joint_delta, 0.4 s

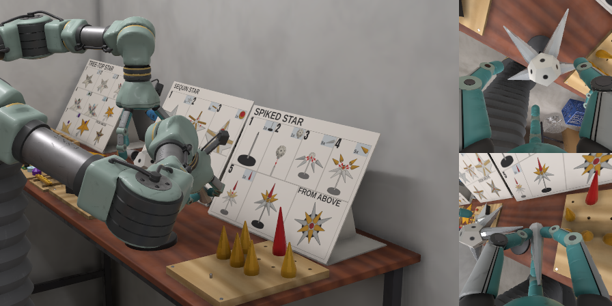R joints 30 67 -35 127 -141 58 -14, 508 -267 149, 67 41 -62, -32 -59 -74, 17, tips 0 -14 146, 16 8 146, -15 10 145. L joints 97 1 -91 78 -119 111 2, 499 -73 207, 0 0 -100, 78 -63 0, 120, tips 0 75 146, 56 -33 146, -56 -32 147. Torso joints 381. Base. Camera -465 -1342 595, 68 69 -25, 72 -70 0

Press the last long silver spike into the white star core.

R135363686539247142506502t500527482i465483473m532481474 L496558513628494506568495t500491500i501500500m499500500 B500500500
